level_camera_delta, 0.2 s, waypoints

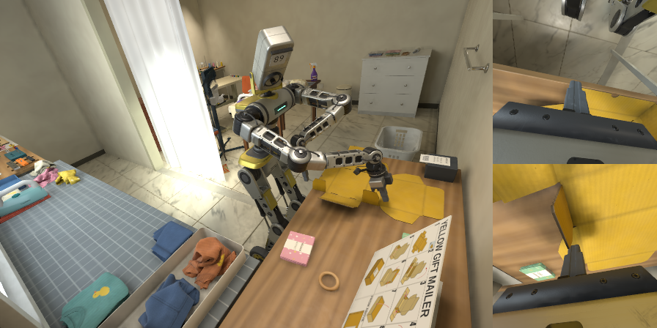R 484 717 761, 30 93 -21, 57 0 82, 0. L 199 722 974, 14 99 -9, 58 0 82, 0. Base. Camera 773, -8 52 85, 99 15 0

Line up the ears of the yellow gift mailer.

R503502503500500500500 L497504494499500500500 B500500500
